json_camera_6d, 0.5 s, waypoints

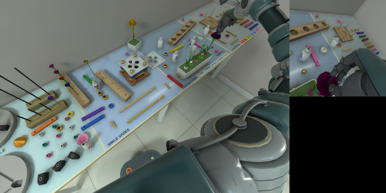R 419 -369 664, -5 44 90, 29 -85 43, 13, tips 15 32 125, 24 60 127, 7 58 125, -10 41 62, -21 40 56. Base. Head -26 60. Camera 619, 0 -49 -87
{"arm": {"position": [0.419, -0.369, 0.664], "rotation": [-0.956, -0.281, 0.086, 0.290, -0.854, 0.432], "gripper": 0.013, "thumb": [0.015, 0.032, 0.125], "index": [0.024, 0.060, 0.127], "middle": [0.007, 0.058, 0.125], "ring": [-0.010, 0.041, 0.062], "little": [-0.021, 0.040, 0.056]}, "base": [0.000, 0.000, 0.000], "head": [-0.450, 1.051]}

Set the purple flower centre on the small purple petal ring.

{"arm": {"position": [0.418, -0.368, 0.665], "rotation": [-0.955, -0.283, 0.088, 0.292, -0.853, 0.433], "gripper": 0.014, "thumb": [0.015, 0.030, 0.125], "index": [0.024, 0.061, 0.127], "middle": [0.007, 0.060, 0.125], "ring": [-0.010, 0.041, 0.062], "little": [-0.021, 0.040, 0.056]}, "base": [0.000, 0.000, 0.000], "head": [-0.450, 1.050]}
